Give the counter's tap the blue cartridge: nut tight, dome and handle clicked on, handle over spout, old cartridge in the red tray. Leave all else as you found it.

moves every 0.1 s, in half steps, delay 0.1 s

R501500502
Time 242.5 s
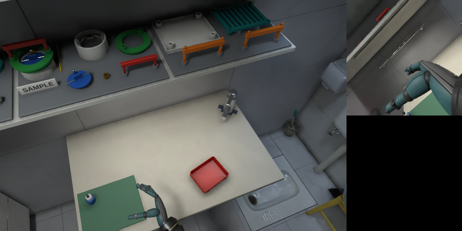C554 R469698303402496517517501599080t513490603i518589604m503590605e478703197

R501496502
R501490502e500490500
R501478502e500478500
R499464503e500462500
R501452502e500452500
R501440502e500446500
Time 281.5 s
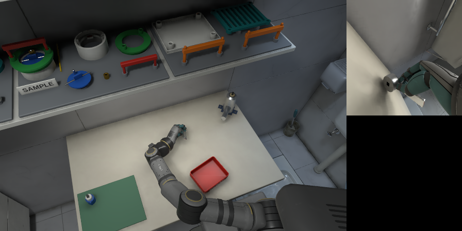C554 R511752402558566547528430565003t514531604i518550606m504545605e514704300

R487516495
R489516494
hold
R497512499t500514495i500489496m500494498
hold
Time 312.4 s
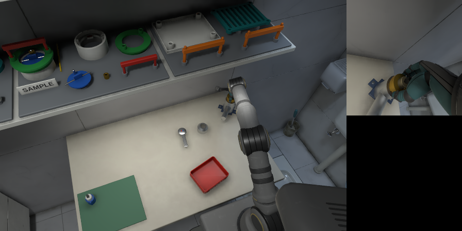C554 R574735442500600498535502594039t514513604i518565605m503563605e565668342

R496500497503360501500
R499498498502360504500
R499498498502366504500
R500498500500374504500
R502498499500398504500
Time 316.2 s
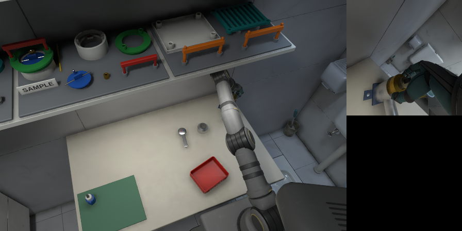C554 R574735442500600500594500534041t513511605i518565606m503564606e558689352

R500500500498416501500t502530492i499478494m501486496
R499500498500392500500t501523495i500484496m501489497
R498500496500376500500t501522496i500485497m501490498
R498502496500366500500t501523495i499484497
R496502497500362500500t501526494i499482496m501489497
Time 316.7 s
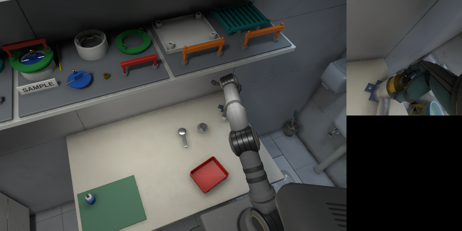C554 R574735442500600499564501576039t513511605i518564605m503563605e558674344

R496502497502360499500t501529492i499480495m501487496
R496502497503360501500t501530492i499478494
R498500496503360501500
R499498498502362504500t501528492m501485496
R501498497500368504500
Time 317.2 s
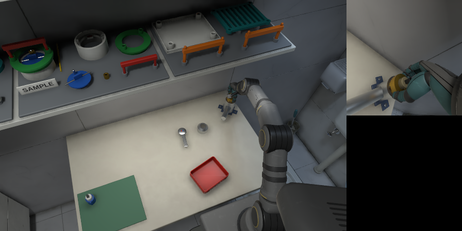C554 R573735442502600499478501598039t512513604i518565605m503564606e582667342

R502498499500376504500
R504498498500400504500t505530492i499480495m500486496
R505500496500436504500
R505500496
R505500496500488500500t503524495i499486497m501491497
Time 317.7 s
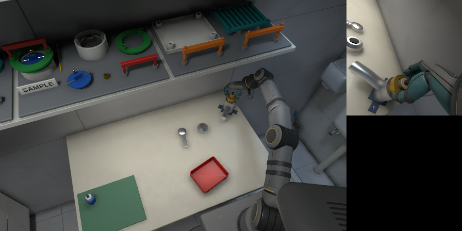C554 R573735443501600500417500556039t512511604i518563605m503562606e593685352

Rt503525495i499484497m501490497
Rt503528493i500482495m501488496
Rt503531492i500480495m501487496
Rt501516497i500489498m501493498
R503500496498500501500t500499500i499500500m500499500
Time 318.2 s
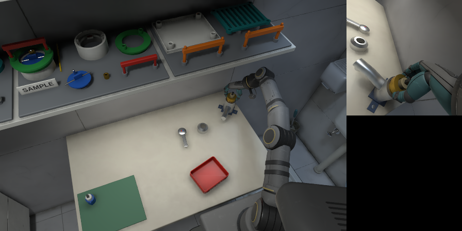C554 R573735442500600501414500551039t512512604i518564605m502563606e593687353

R503500496498498501500i499501500m500501500
Rt500498500i499501500m500501500
R502498499500514500500t500498500i500501500m500501500
R500498500500546500500t500497500i500502500m500502500
R502498499500576500500t501495500i500507500m501508499
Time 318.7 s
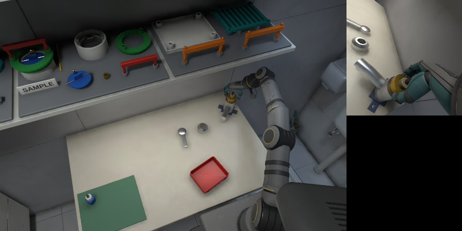C554 R573735442500600500414500551044t512510604i517567606m502566606e593688353

R502500499499604498500t501497500i500505500m501507499
R501502497499622498500m501504499
R501502497499634498500
R504500498502640499500t500501500i500499500
R504496500503642501500
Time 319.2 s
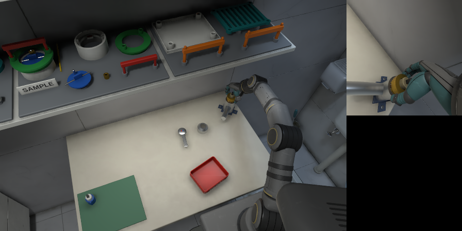C554 R573736442501600498462502593054t513506604i517573606m503572605e587669344

R504492503504642500500
R502488504505642497500
R500488504505642496500t500502500m500498500
R497490504504632494500t500506500i501496499m500495500
R496492502502618495500
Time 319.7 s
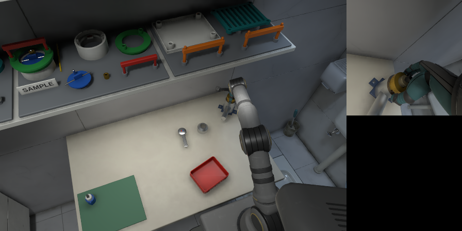C554 R574736442498600498553503585052t513507604i517572606m503572605e562670343

R494496501500602496500t500505500i500495500m500495500
R496500500501576497500t501500500i500495500m500495500
Ri500495500m500495500
R498504496i500500501m500495500
R498502496497504499500t501508500i500496500m500499500
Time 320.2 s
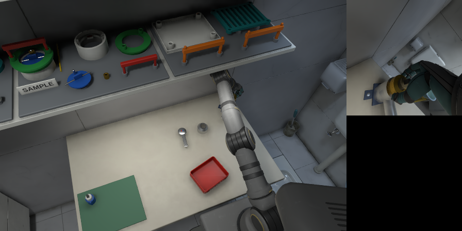C554 R574735443500600501593500536043t512509604i518565605m503565605e559689352

R498502496497498499500t501520497i499488498m500495498
R499500498498494501500t502529493i499481495m500491497
R500500500500474500500t502529493i499480495m500490497
R500498500500444500500t502529492i499478494m501488497
R501498497500414500500
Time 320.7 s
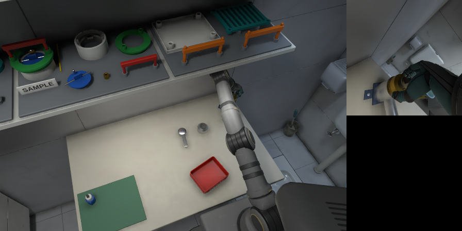C554 R573735442500600500593500537039t513513604i518565605m503564605e558689352

R501500497500390500500t501530492i499479495
R498500496500376500500
R498502496500366500500
R498502496500362500500
R498502496500360500500
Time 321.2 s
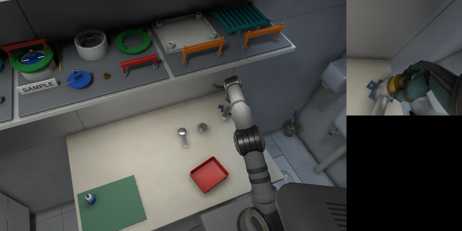C554 R573735442500600499548501588039t514513605i518565605m503564605e562670342

R499500498501360502500
R499500498501360502500
R502498499502362504500
R502498499502368504500
R503498501502376504500
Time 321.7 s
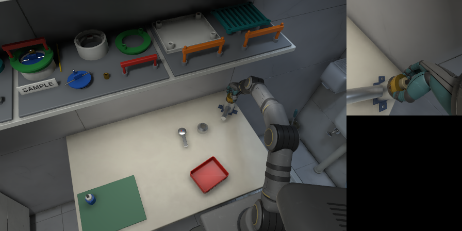C554 R573735442502600499459502591039t512513604i518565605m503565605e587669344

R504498498500404504500
R504500498500440504500
hold
hold
R504500498
